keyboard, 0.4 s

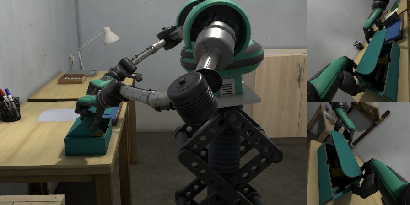R -240 405 1402, -38 91 -18, -60 -39 -70, 26, tips 17 20 124, 15 77 125, 7 44 75, -10 40 66, -21 39 60. L -235 404 1208, -37 91 18, 63 39 -68, 27, tips 16 -19 124, 15 -78 125, 6 -43 74, -10 -40 66, -21 -39 60. Base. Camera 520, 0 27 96, 100 2 0

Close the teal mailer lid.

R> a5 r21 w1 i4 e4 l10 thumb -1 0 0 L> x3 index 0 2 0
